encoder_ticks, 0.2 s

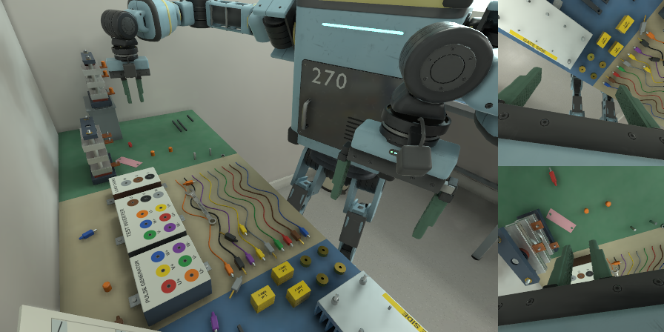R joints 60 94 -54 100 91 -85 123, 336 -576 227, 0 0 -100, -91 42 0, 25. L joints 95 44 -78 117 -90 99 -107, 393 179 268, 0 0 -100, 0 -100 0, 110. Torso joints 506. Base. Camera 738 201 529, -66 -50 -56, -63 78 4
2734,3114,1432,3191,3088,1076,3443,25,3127,2545,1159,3380,1023,3174,830,110,506,0,0,2048

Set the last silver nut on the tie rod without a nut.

2735,3116,1432,3195,3088,1076,3445,25,3126,2548,1160,3383,1023,3173,830,110,506,-21,28,2048
